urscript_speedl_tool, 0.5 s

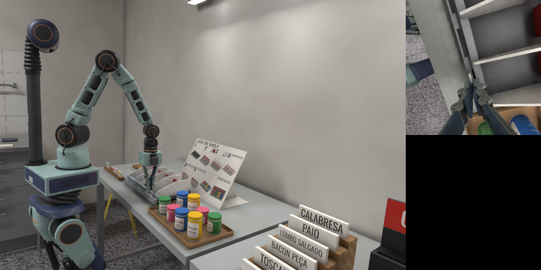R -231 454 1258, 0 100 0, 81 0 59, 4. Base. Camera 1382, 1 14 99, 100 -5 0

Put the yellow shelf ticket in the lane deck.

speedl(in_tool([0.000, 0.000, -0.008, 0.00, 0.00, 0.00]), a=5)
rq_move(225)
set_base([0.000, 0.000, 0.000])
